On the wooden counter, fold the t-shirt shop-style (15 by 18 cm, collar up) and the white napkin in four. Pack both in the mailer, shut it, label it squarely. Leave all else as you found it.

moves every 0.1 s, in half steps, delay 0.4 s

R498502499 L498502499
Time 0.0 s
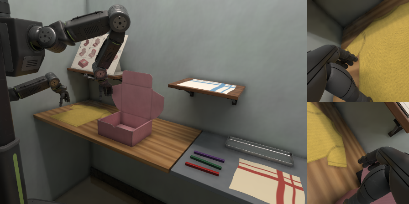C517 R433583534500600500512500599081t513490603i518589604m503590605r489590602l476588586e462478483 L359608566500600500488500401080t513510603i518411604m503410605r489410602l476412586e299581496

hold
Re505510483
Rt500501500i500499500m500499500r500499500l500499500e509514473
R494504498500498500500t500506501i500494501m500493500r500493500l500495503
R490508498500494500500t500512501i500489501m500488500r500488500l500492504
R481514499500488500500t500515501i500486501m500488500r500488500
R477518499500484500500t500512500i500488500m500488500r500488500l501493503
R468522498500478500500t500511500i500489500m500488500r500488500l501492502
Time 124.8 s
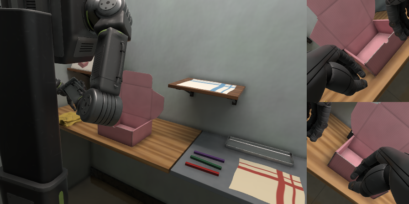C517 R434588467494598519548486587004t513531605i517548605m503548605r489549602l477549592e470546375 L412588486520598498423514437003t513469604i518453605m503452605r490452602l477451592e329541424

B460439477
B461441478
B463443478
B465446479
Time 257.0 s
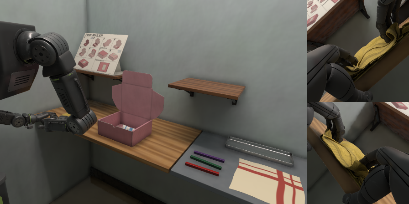C517 R373632528498582557497443582045t512511605i518568605m503569606r489568602l477568592e432584441 L350633541544573552453568444045t513489604i518430605m503432605r489431603l477431592e282577457

R490506487530500501500t500496500m500498500r500501500l500502500 L495508487524500479500t501489498i500508499m500505499r500504500l500503500
R489510489538500503500t499491501i500502500m500498500 L494512489529500477500t499506501i500501500m500499500r500498500l500498500
R491512490545500501500t500495500 L496512490530500475500
R491512490545500501500m500498500 L496512490529500477500
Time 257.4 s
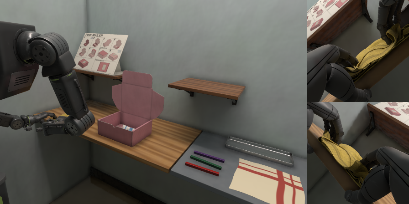C517 R372632528498576565498435576033t513519604i518564605m503566605r489564602l477564592e430585440 L350633540547568556456573448037t513483604i518433605m503435605r489437602l477435592e283578455

R491510490539498501500 L497510490524500479500i500502500
R494506493525498502500m500498500 L497506490517500485500
R497504497514498502500 Li500503500
L500502496
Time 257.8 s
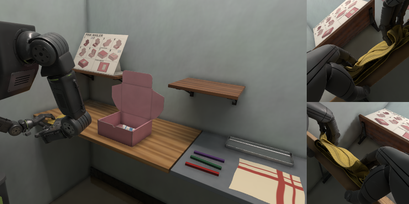C517 R371633526498563578499422563037t512515604i518564605m503565605r489565602l477566592e425585441 L349633539554554564465584459034t513482604i518435605m503436605r489436602l477435592e288580456

R499502497 Li500503500
Li500503500
hold
Rm501498500
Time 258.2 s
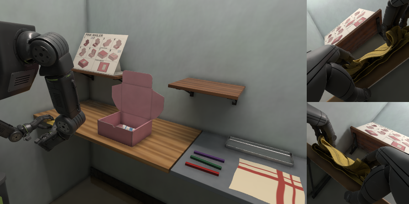C517 R370634526497549587498413549038t513514604i518565605m503564605r489565602l477566592e419585443 L349634538559542569473591468037t512485605i518434605m503435605r489435602l477434592e296581459

Rt500502501i500498501m500496500r500497500l500497500 Lt500496500i500505500m500503500r500503500l500503500
R499502497504500500500t500504501i500496501m500494500r500495500l500495500 L499500497503500497500t500494500i500506500m500505500r500505500l500505500
R497500497509500499500t500505500i500495500r500494500l500495500 L500500496507500494500i500507500m500505500r500505500
R495498496513500501500t500505500i500493500m500493500r500494500l500495500 L498498495509500493500t500495500i500508499m500505500r500505500l500505500
R493498495514500502500t500505500i500492499m500493499r500494500l500495500 L499498493511500494500t500495500i500509499m500505500r500505500l500505500
R494496493t500504500m500493499r500494499l500495500 L497496492509500495500t500495500i500508499m500505500r500505500l500505500
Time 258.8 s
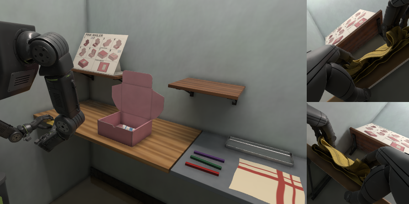C517 R370633526497548588498412548037t513514604i518564605m504564606r489564602l477566592e418585443 L349634538559541570474591468036t512484605i518436606m503436605r489436602l477434592e297581459

R494496493506500500500t500505500i500493500m500493499r500493499l500495500 L497496492t500495500i500507500m500506500r500505500l500505500
R494494493t500505500i500494500m500493499r501493499l500495500 L497494492t500495500i500507500m500506500r500505500l500505500
R495494496t500505500i500494500m500493500l500495500 L499494493t500495499i500508499m500506499r500505500l500506500
R496494498t500505500i500492499m500493499r500494500l500495500 L500494496t500494500i500509499m500507500r500505500l500506500
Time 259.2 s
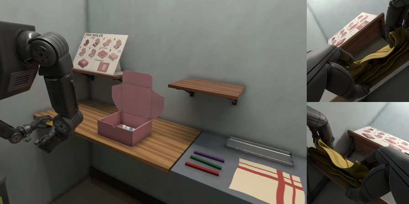C517 R369633525497543590499410543026t513520605i518558606m503559606r489558603l477559592e416585444 L349633537560537571476593472024t512477605i518440606m503441606r489442602l477441592e300581460

R498494499t500505499i500493499m500493499r500495500l500495500e502504490 L499494497i500509499m500506500r500505500l500506500
Rt500505500i500493500m500493499r500494500l501495500 L501496498t500495500i500508499m500506500r500505500l501506500
R499500497t500505500i500494500m500493500r500494499l501495500 Lt500493499i500509499m501508499r500506500l501506500
Rt500505500i500492498m501493499r500493499l500495500 Lt500491499i499504498m501508498r500506500l500506500
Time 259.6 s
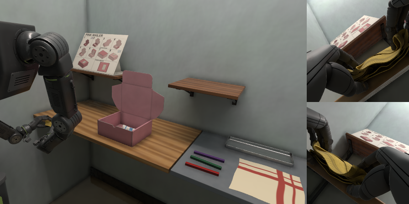C517 R368632525497541591499409541014t513526605i518551606m503553606r490552602l476552592e415585444 L348632536560534572478594474012t513472605i518446606m503447606r489449602l476448592e299581459

Rt500508499i500492497m501491498r500493499l500495500 L501500498t500496499i499504498m500509498r500506500l500505500
R500496500496500500500t500509497i499493498m501494497r501492499l500495500 L498496499497500503500t501489497i499511497m500506497r500505500
R499488497492500499500t501520493i498488496m500491496r501495498 L499488497494500504500t502479492i499517496m501509496
R499476497487500499500t503529487i497483493m501489494r502493497 L499476497488500508500t504470486i498521492m502511494
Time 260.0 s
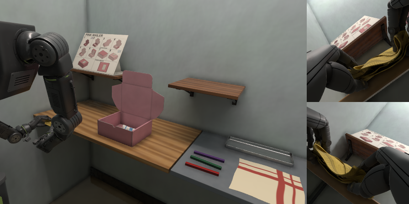C517 R368631525497541591499409541006t513529605i518546607m503549607r489547603l477546592e416585442 L348631536560534572478594474006t512470606i519450607m503452607r489455603l477455592e297581458

R499468497483500499500t503530486i497482492m501488494r502493497 L499466497487500512500t504468484i497521491
R499462497480500501500i497482492r501495498 L497460497484500513500m500512493
R497458497480500501500t503531486 L498458495486502514500
R497462497483500499500 L499464493487502510500
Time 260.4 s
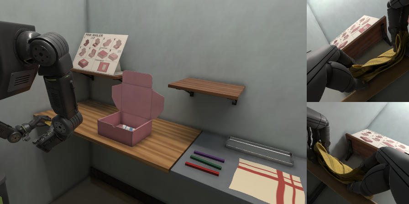C517 R368630525497542591499409542003t513530605i518544606m503547607r488543604l476540592e417586442 L348630536560536572477593473004t512469606i519452607m503453607r489461603l477460592e295581457

R500472496487498499500 L500470494490502509500t503469485m503511495
R499482497t503531485
hold
hold
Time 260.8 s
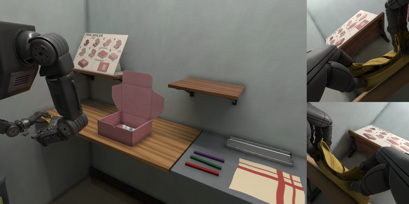C517 R368625524498551586499414551002t514530605i519544606m504545606r490539602l477540592e424586438 L348625536557545569471589466001t513468605i521453607m501454607r489461603l477460592e284580452

hold
R501502498
hold
Rr501498499
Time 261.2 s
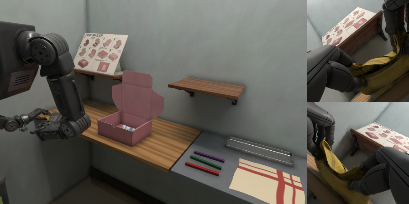C517 R367621524497556583498417556002t514530606i519544606m504545606r489539602l477540592e427586436 L348621535556550566467587462001t513468605i521453607m503454607r489461603l477460592e279578450

hold
L500500500
R503504499500502500500 L499502502
hold
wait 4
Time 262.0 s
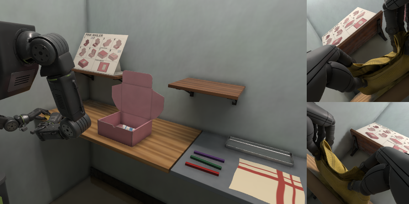C517 R367621524497556583498417555002t514530605i519544606m504545606r490539602l477540592e427586436 L347621535556550566468587462001t513468605i521453607m503454607r489462603l477460592e278578450

hold
R502486501497500501500 L502486501499500502500
R502472505494500500500 L505472504497500503500
R507452509489500500500 L508450507493500506500e471488497
R510438513487500499500 L511436511491500507500e467486495
R512424513487500499500 L512422513490500509500e468486493
R512414513487498499500 L514416514490500509500
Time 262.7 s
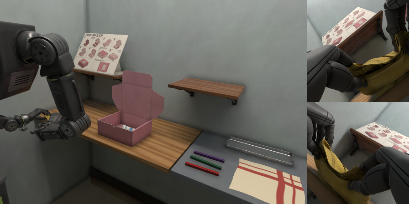C517 R368621524498556583498417556002t514530606i519544606m504545606r490539602l477540592e427586436 L347621536556550566467586462001t513468605i521453607m503454607r489462603l477460592e278578450

R514412514487498499500 L514414514489500511500
R514412514487500499500 L514414512490500509500
R514414512489500500500e520490515 L514414512490500509500
R513416512489500500500e520490521 L515414511493500508500
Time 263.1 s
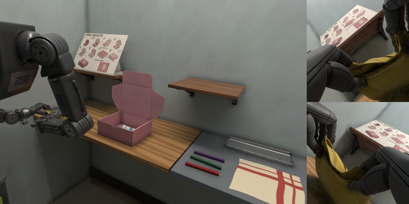C517 R369613526498561579498421561002t514530606i519544606m504545606r490538602l477540592e431586435 L349613537554555564465584458001t513468605i521454607m503454607r489462603l477460592e274576449

R515414511489500500500e519488527 L516412509493500506500
R516412509489500500500e518488529 L516410509493500506500
R518410509491500501500e515486532 L517410507493500506500
R517410507492500499500e513486536 L517410507493500506500
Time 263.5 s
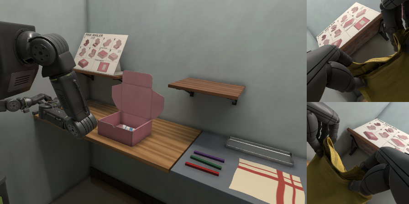C517 R371599528498567575498425567002t514530606i519544606m504545606r490538601l477540592e434585435 L351600540551561560460579453001t513468605i521454607m503454607r489462603l477460592e273576447

R517418507492500499500 L515418506
R516428504 L516426504496500505500
R512444503496500500500 L512444503497500503500
R508460501496500500500 L510458502497500503500
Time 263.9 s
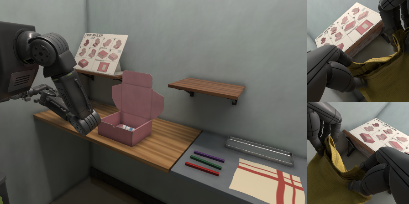C517 R373586530498571571498429571001t514530606i519544606m504545606r490538601l477540592e437583440 L353586541549566558458575450001t513468605i521454607m503454607r489462603l477460592e276579446

R504476500 L504476500
R503488499 L503488499
hold
hold
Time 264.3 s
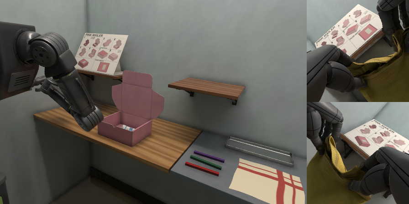C517 R376574531498573568498432573001t514530606i519544606m504545606r490538601l477540592e438581445 L356574542547568556456573448001t513468605i521454607m503454607r489462603l477460592e281580449

hold
hold
hold
B500497496
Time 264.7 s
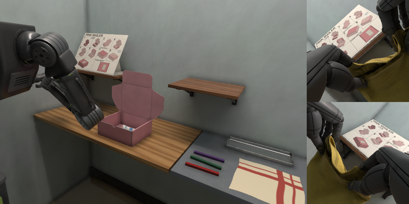C517 R376571531498574567498433574001t514530606i519544606m504545606r490538601l477540592e438581446 L356571542547569555455572447001t513468605i521454607m503454607r489462603l477460592e282580450

B498487486
B496473472
B493459457
B491448445
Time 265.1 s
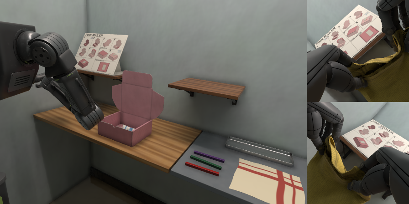C517 R376571531498574567498433574001t514530606i519544606m504545606r490538601l477540592e438580446 L356571542547569555455572447001t513468605i521454607m503454607r489462603l477460592e282580450

B489440437
B488438434
B488439435
B489444439
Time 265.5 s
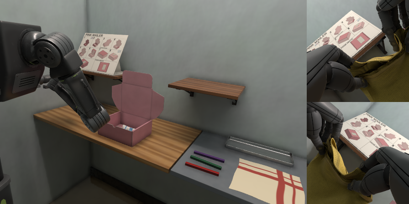C517 R393571527503574567503433574001t514530606i519544606m504545606r490538601l477540592e450580438 L374571541551569551452572450001t513468605i521454607m503454607r489462603l477460592e295580453

B491452448
B493463461
B496477476
hold
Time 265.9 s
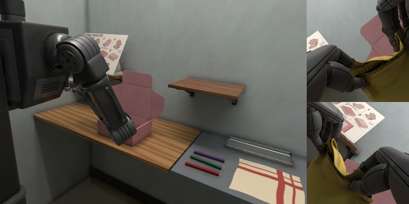C517 R440571512515574565517433573001t513530606i519544606m504545606r490538601l477540592e479581414 L424571528559569542443572460001t513468605i521454607m503454607r489462603l477460592e329580457

hold
hold
hold
hold
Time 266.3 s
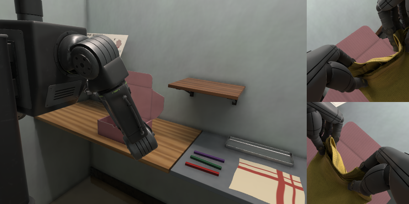C517 R469571497522574563525433570001t513530606i519544606m504545606r490538601l477540592e495580396 L454571515563570534439572467001t514468605i521454607m503454607r489462603l477460592e351580456

hold
hold
hold
hold
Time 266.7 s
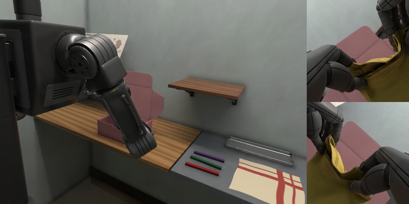C517 R467571498523574563525433570001t513530606i519544606m504545606r490538601l477540592e495580396 L453571516564569534439572467001t514468605i521454607m503454607r489462603l477460592e351580457

hold
hold
hold
hold
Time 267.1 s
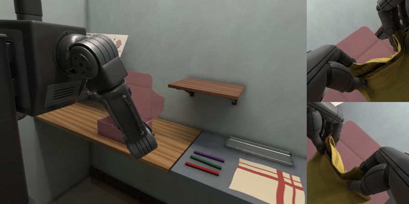C517 R468571497523574563525433570001t513530606i519544606m504545606r490538601l477540592e495580396 L454571515564569534439572467001t514468605i521454607m503454607r489462603l477460592e351580457

hold
R505502504500494500500 L504502502500494500500
R513502512500488500500 L507502505500488500500
R522504520500482500500 L511504509500482500500
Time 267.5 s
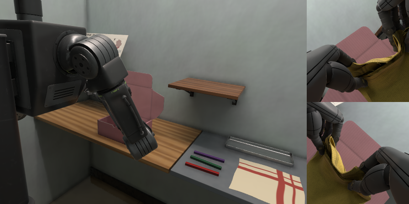C517 R468571497523574563525433570001t513530606i519544606m504545606r490538601l477540592e495580396 L454571515563569534439572467001t514468605i521454607m503454607r489462603l477460592e351580457

R528504527500476500500 L515506511500476500500
R533506531502472501500 L518508514500472500500
R537508537502470501500 L519508516500470500500e578524446
R539510537502470501500 L521510517502470501500e575518455
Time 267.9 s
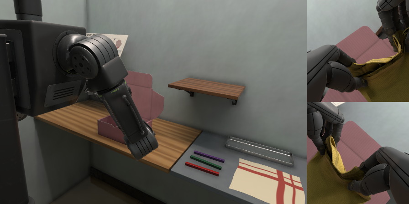C517 R468571498521574563524433571001t513530606i519544606m504545606r490538601l477540592e496580396 L454571516563569535440572466001t513468605i521454607m503454607r489462603l477460592e353581455

R540512540502470501500 L522512520502470501500e570512462
R538514539502472501500 L523514522503472499500e567508469
R536514539502474501500 L523514522503474499500e563504474
R532516537502480501500 L520516521503480499500e551500482
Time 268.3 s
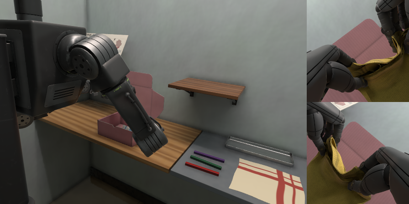C517 R473572503513574566514433573001t513530606i519544606m504545606r490538601l477540592e504576395 L457572518558569543445572458001t513468605i521454607m503454607r489462603l477460592e363585448

R528518533503486499500 L518518520503484499500e538498492
R522526531503492499500 L515526521e520496504
R517534527504496500500 L514536523503496497500e512496507
R515548526506498500500 L512548522504498495500e508498506
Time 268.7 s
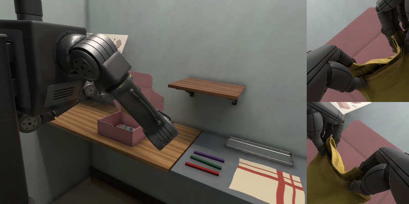C517 R478574509502574568503432574001t514530606i519544606m504545606r490538601l477540592e512569397 L460574522551569552452573451001t513468605i521454607m503454607r489462603l477460592e374587443

R512560522508500501500 L511560522507500494500e511500500
R510568517509500499500 L510566517
R506570511 L507570514506500496500
R502566505 L503566508
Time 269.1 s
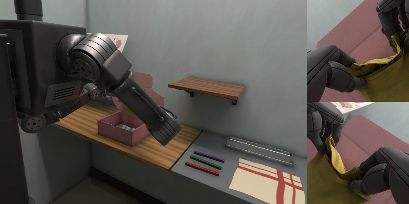C517 R482577515498573569498431573001t514530606i519544606m504545606r490538601l477540592e514567399 L463577526547568556456573448001t513468605i521454607m503454607r489462603l477460592e378586442

R500562500 L499562502501500498500
R498556499498500499500 L498556499497500501500
R497554497496500500500 L497552497497500503500
R497546492494500500500 L497546492494500504500
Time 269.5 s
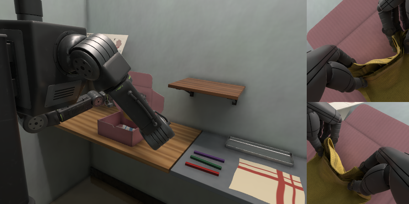C517 R485586518498570571498429570001t514530606i519544606m504545606r490538601l477540592e507572399 L465586529549565558458576451001t513468605i521454607m503454607r489462603l477460592e380586442

R493542486489502500500 L493542486493500506500e491502496
R489538480487500499500 L489538480490500509500
R484534476483500499500 L485534474487500512500
R482532471481500499500 L482532471484502513500
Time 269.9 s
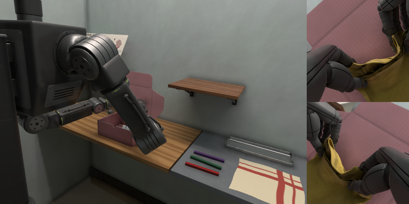C517 R485595519498570571498429570001t514530606i519544606m504545606r490538601l477540592e502576398 L465595530549565558458576450001t513468605i521454607m503454607r489462603l477460592e381587440

R481532468478500500500 L481532466481502514500
R478530465476502501500 L479530466479506513500
R477530462472502504500 L478530463479508515500
R477530462472502504500e532478502 L478528463477508514500
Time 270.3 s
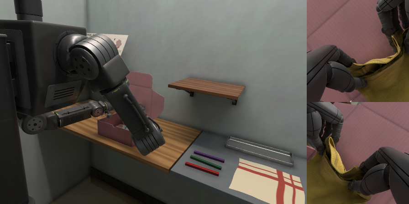C517 R483602516498574567498433574001t514530606i519544606m504545606r490538601l477540592e501577397 L464602528546569555455572447001t513468605i521454607m503454607r489462603l477460592e379587440

R478528465472502504500 L478528465477508514500
R481528468472500504500 L481530468477508514500
R484528472472500504500 L482528471476510516500
R485530472470500505500 L485530474476510516500
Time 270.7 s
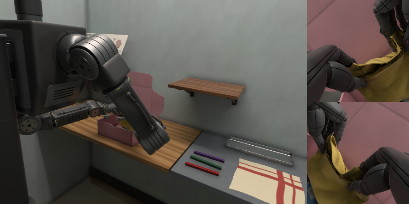C517 R480607511498582558499442582001t514530606i519544606m504545606r490538601l477540592e505575396 L461607522542578546449563441001t513468605i521454607m503454607r489462603l477460592e374587440

R485530474471500503500 L484528476476508516500
R486530477471500503500 L486530477478508517500
R487526479475500503500 L489526478479508515500
R490522483479500504500 L492522484484506513500
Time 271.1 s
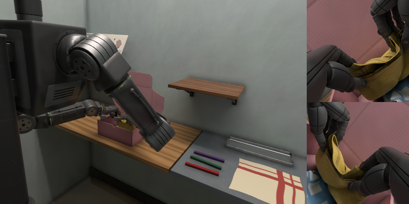C517 R477611506496589545501455589001t514530606i519544606m504545606r490538601l477540592e509572397 L458611517537586535442551436001t513468605i521454607m503454607r489462603l477460592e367587443

R492514488484500502500 L494516489487504510500
R495510491 L495510491
hold
L497502497
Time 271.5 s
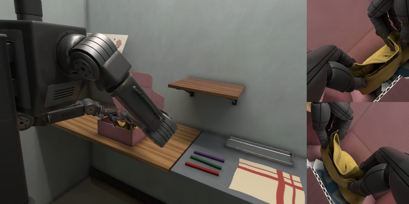C517 R475616502494595531502469595001t514530606i519544606m504545606r490538601l477540592e511569400 L455616513531592522435538434001t513468605i521454607m503455607r489462603l477460592e364586447

hold
hold
hold
hold
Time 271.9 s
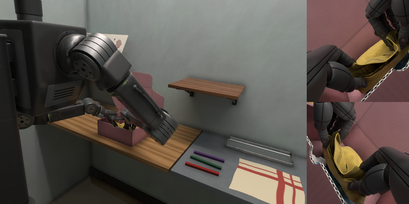C517 R474618500493597525502475597001t514530606i519544606m504545606r490538601l477540592e511568401 L454618512527595517433531433001t513468605i521454607m503455607r489462603l477460592e364585448

R498498499
hold
hold
hold
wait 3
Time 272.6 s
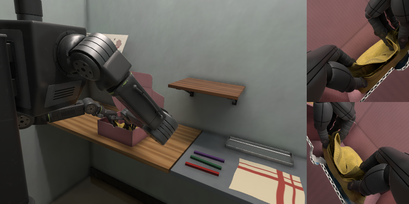C517 R474618500493597524502476597001t514530606i519544606m504545606r490538601l477540592e511568401 L454618512527595517433531433001t513468605i521454607m503455607r489462603l477460592e364585448

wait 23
R500502500t502527488i497485494m500493496r500502500l499502500 L500500500t503474487i496516493m500508495r500498500l499498500
R499502502t500511495i499500499m500502498r499510501l498510501 L502500501t501489495i497504498m500499498r500494500l498491501
R500500506t499495498i498511500m500511499r499518501l499517501 L505500504t500507499i499491499m500489499r499483500l499482500
R501500507t499490499i499513500m500513500r500515501l501517500 L505500504t500512499i500489498m501487499r499483500l501482500
R501500509t499487500i498514498m500512500r500509500 L507500505t500514500i499489498m501488499r500487500
R501500507t499492500i499508499m500505500r500506500l501506499 L505500504t500509500m500495500r501493500l501495499
R500498506t500497500i499503500 L505498504t500503500i500498500
R500496504
